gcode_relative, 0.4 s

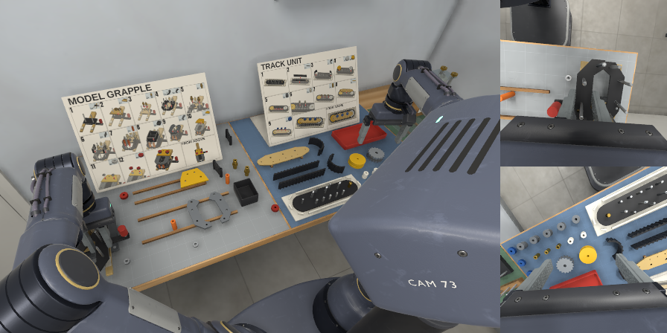R 410 -453 162, 0 0 -100, 34 94 0, 110. L 407 386 87, -21 0 -98, 0 100 0, 27. Base. Camera -43 204 749, 61 -29 -73, -39 -92 4

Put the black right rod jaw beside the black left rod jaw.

T2 G91 G1 X0.0 Y-0.1 Z-22.4 A0.0 B0.0 C0.0 S0.0
